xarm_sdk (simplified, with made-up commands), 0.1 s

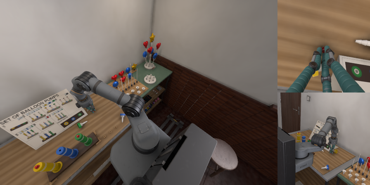R 616 132 32, 0 0 -100, -81 59 0, 10. Base. Camera -6 115 847, 45 -44 -78, -70 -71 0
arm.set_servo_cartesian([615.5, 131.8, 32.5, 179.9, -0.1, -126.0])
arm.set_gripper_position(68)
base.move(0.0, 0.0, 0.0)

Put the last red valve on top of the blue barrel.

arm.set_servo_cartesian([614.8, 132.5, 47.5, 179.9, -0.1, -126.0])
arm.set_gripper_position(3)
base.move(0.0, 0.2, 0.0)
